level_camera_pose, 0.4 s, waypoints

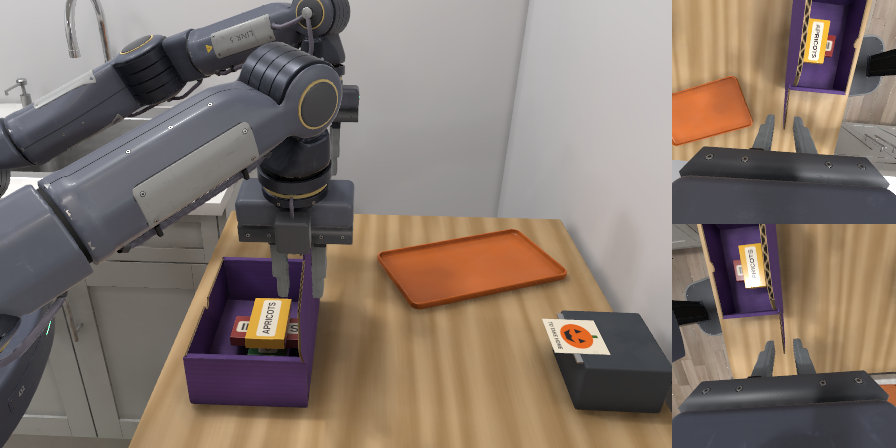R -37 371 538, 1 99 14, 100 0 -5, 26. L -22 371 854, 0 99 -14, -100 0 4, 26. Base. Camera 596, 0 48 88, 100 0 0
R491593385501599514600500495026 L495593463500599486400500504026 B500500500

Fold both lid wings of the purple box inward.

R491599385501599514600500495026 L494599462500599486400500504026
